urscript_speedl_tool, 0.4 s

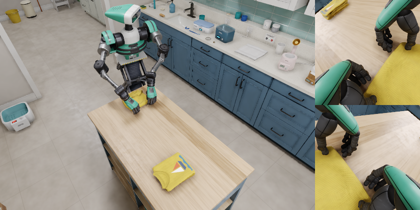R -238 1178 1189, -10 96 25, 87 21 -45, 35, tips 15 22 124, 21 71 125, 4 72 125, -13 73 122, -28 74 109. L -131 1176 1274, -23 96 17, -21 -22 95, 34, tips 15 -22 124, 21 -71 125, 4 -72 125, -13 -72 122, -28 -74 109. Base. Camera 1200, -3 69 72, 100 5 0

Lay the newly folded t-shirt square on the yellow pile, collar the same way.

speedl(in_tool([-0.001, 0.002, 0.006, 0.00, 0.00, 0.00]), a=5) # right
rq_move(164) # right
set_thumb([0.000, 0.000, 0.000]) # right
set_index([0.000, 0.000, 0.000]) # right
set_middle([0.000, 0.000, 0.000]) # right
set_ring([0.000, 0.000, 0.000]) # right
set_little([0.000, 0.000, 0.000]) # right
speedl(in_tool([-0.001, -0.002, 0.008, 0.00, 0.00, 0.00]), a=5) # left
rq_move(164) # left
set_thumb([0.000, 0.000, 0.000]) # left
set_index([0.000, 0.000, 0.000]) # left
set_middle([0.000, 0.000, 0.000]) # left
set_ring([0.000, 0.000, 0.000]) # left
set_little([0.000, 0.000, 0.000]) # left
set_base([0.000, 0.000, 0.000])
